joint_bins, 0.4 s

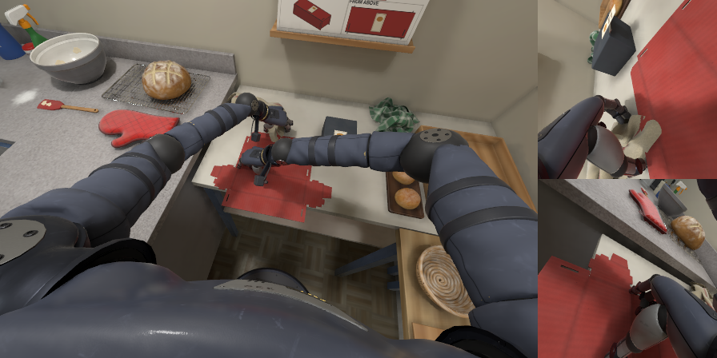R joints 76 1 -116 75 68 -22 18, 480 166 15, 4 6 -100, 30 95 6, 70, tips 15 -12 123, 16 102 125, 6 43 75, -10 40 66, -22 39 60. L joints 54 19 -60 49 -104 40 114, 710 123 17, 38 11 -92, -32 95 -2, 66, tips 15 -6 125, 23 -88 125, 6 -86 125, -10 -40 66, -21 -39 59. Torso joints 781. Base. Camera 114 14 636, 50 12 -86, 23 -97 0

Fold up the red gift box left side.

128 128 128 128 128 128 128 146 128 128 128 128 128 128 128 128 128 128 128 128 128 128 128 128 128 128 128 128 128 128 103 128 119 128 128 138 128 128 136 128 128 128 128 128 128 128 128 128 128 128
